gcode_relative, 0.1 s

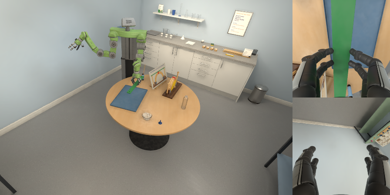R 267 -713 479, 24 -66 -71, 94 -3 35, 126, tips 18 -74 147, 18 74 147, -18 74 147, -18 -74 147. L 618 220 252, 0 -1 -100, -25 -97 1, 38, tips 18 27 145, 18 -27 145, -18 -27 145, -18 27 145. Base. Camera 2285 476 1332, -79 -6 -61, -11 99 6

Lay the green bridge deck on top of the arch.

T2 G91 G1 X-3.8 Y23.7 Z2.6 A0.4 B0.1 C-0.3 S23.5
